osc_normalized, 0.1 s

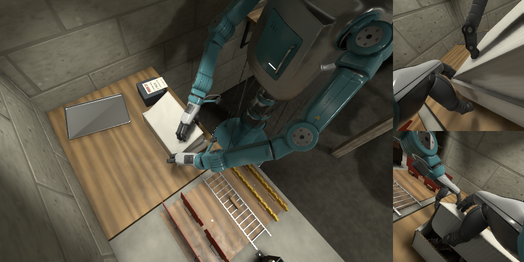R 504 132 123, 5 33 -94, 86 47 21, 76, tips 15 0 124, 21 90 125, 4 93 125. L 568 213 57, 4 -30 -95, -94 30 -14, 71, tips 15 -4 124, 21 -90 125, 4 -89 125. Base. Camera 665 520 899, -22 -44 -87, -94 33 6

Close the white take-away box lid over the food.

[-0.009, -0.001, -0.008, 0.000, 0.000, 0.000, -0.30, 0.000, 0.000, 0.000, -0.006, -0.018, -0.001, 0.000, 0.000, 0.000, 0.000, 0.000, 0.000, 0.000, 0.000, 0.000, -0.46, 0.000, 0.000, 0.000, 0.000, 0.000, 0.000, 0.000, 0.000, 0.000, 0.000, 0.000, 0.000]
